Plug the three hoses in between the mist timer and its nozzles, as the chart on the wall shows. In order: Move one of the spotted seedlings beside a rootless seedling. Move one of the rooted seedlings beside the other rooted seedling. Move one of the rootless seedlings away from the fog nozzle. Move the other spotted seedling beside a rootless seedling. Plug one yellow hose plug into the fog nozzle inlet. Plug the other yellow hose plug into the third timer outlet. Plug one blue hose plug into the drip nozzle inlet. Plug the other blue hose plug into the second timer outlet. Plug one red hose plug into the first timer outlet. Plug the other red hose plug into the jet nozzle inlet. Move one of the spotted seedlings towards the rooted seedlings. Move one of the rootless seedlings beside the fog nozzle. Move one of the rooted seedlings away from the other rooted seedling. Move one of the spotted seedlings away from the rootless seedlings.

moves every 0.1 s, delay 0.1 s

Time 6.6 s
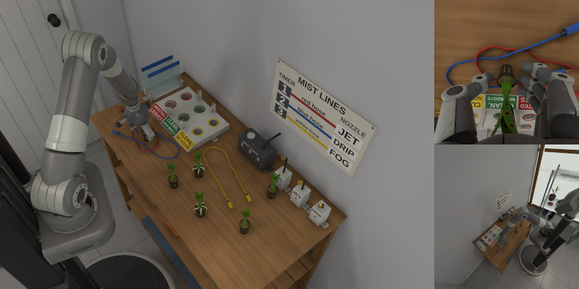C550 R421804520511599509438500579049t500462676i530534678m500534678r470534678e410653459

Rt500512500i500488500m500488500r500488500
Rt500502500i500499500m500499500r500499500
Rt500504499i500500499m500499500r500500499
Rt500506497i500499499m500497498r500499499
Rt500507498
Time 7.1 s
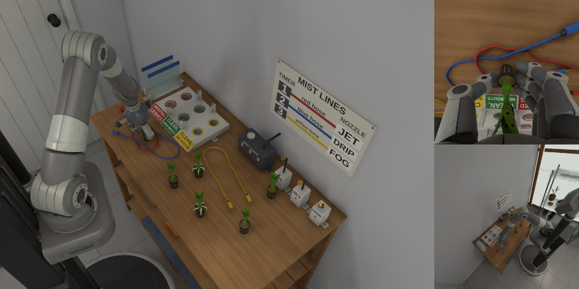C550 R421804520511599509438500579035t500471675i530527677m500529678r470527677e410653459

Ri500497500m500494499r500497500
hold
Rm500493499
Rt500505499i500499500m500492498r500499500
Ri500499500r500499500
hold
Ri500499500m500492498r500499500
hold
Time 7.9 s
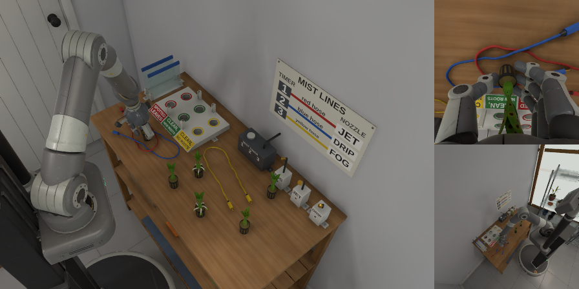C550 R421804520511599509438500579034t500472675i530523677m500529678r470523677e410653459

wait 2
R500498499
R501488498
R502478494
R504474479
R508477462
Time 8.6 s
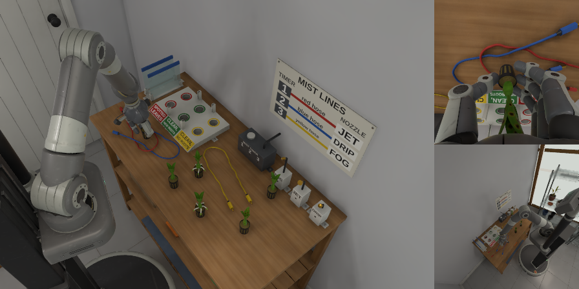C550 R422796516511599509438500579034t500472675i530523677m500529678r470523677e410646453

R511487450
R511496444
R512498441
R512495441
R514494441
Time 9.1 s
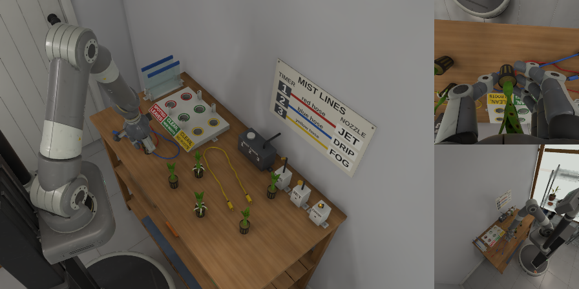C550 R428792489511599509438499579034t500472675i530523677m500529678r470523677e411636440

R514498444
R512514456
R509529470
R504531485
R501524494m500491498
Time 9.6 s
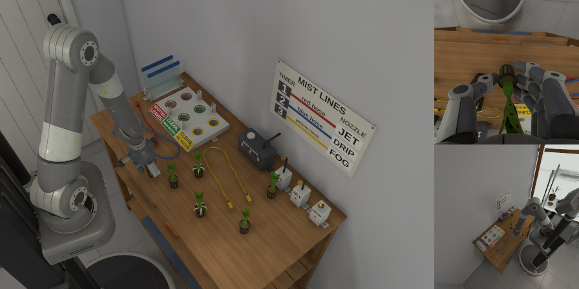C550 R434800465510599509438499579034t500472675i530523677m500529678r470523677e413636439

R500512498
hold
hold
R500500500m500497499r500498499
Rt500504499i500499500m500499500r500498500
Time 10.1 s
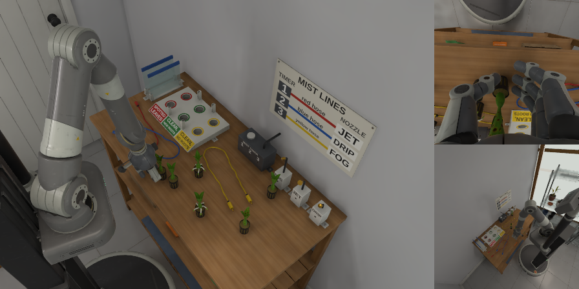C550 R434803464511599509438500579022t500476674i530523677m500521677r470523677e411638443

Rt500504499i500498500r500498500
Rt500489502i500509501m500511501r500510501
Rt500479502i500518501m500519501r500519501
Rt500474502i500524501m500524501r500524501
Ri500517500
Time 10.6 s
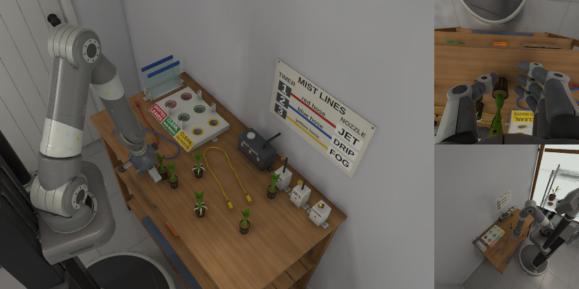C550 R434804464511599509438500579045t500466676i530533678m500534678r470534678e411639443

Rr500509500
hold
hold
hold
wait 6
R500496500
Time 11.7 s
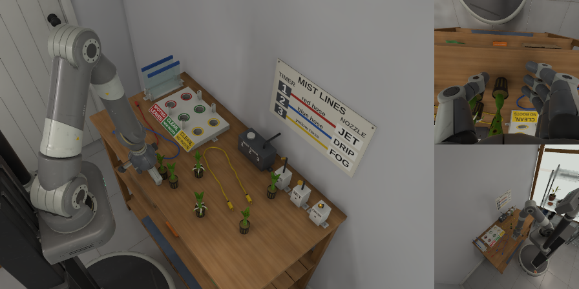C550 R434804464511599509438500579072t500452676i530546678m500546678r470546678e411639443

R500486500
R500476499
R501468499
R501463500
R500459500e496478451
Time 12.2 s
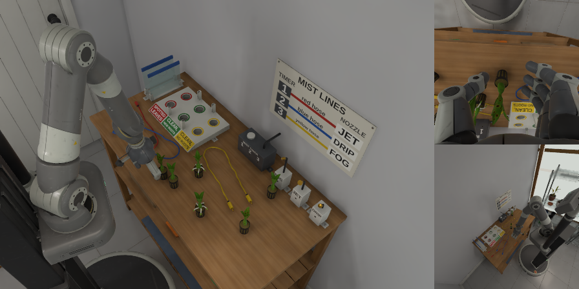C550 R434792464511599509438500579072t500452676i530546678m500546678r470546678e413631431

R504455501499502500500
R513451503499508501500
R527456505500517501500
R543472508500527501500
R555486510499534501500
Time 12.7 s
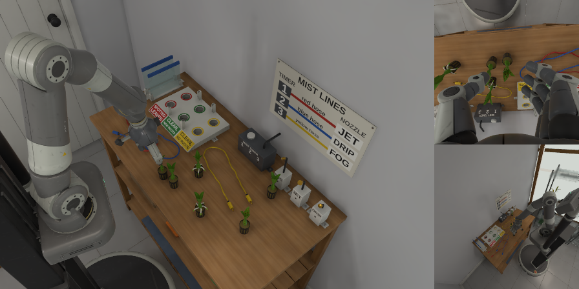C550 R445767466513599506460499592072t500452676i530546678m500546678r470547678e408622407

R560494509499536500500
R558497507500535499500
R552499506500532499500
R545501505500528499500
R535503504500521499500
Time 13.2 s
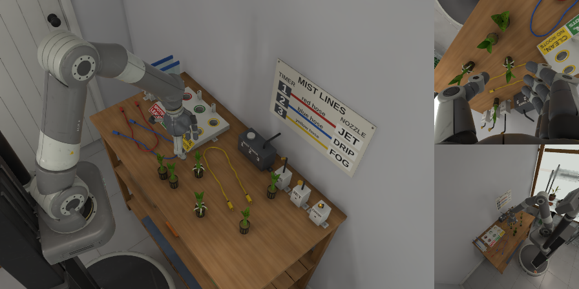C550 R475765470513599497522500598072t500452676i530546678m500546678r470547678e421628418

R523502502500513499500
R510501501500506499500
hold
R500500500
hold
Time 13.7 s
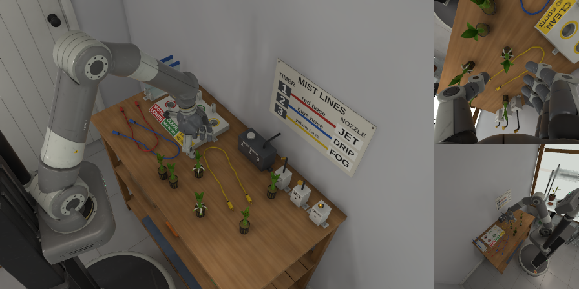C550 R481766471513599495534500594072t500452676i530546678m500546678r470547678e424630421

hold
hold
R499510501
R498521501
R498531501
R498537501
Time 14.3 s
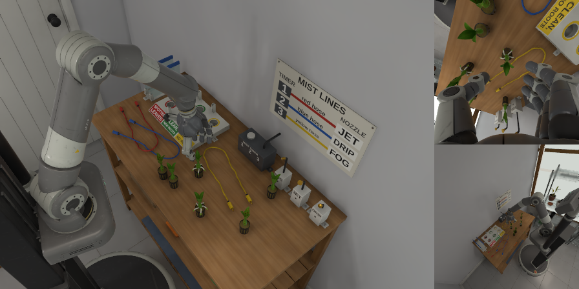C550 R481772471513599495534500594072t500452676i530546678m500546678r470547678e427633425

R498542501501500500500
R499544501
R500543500
R500539499
R500531499
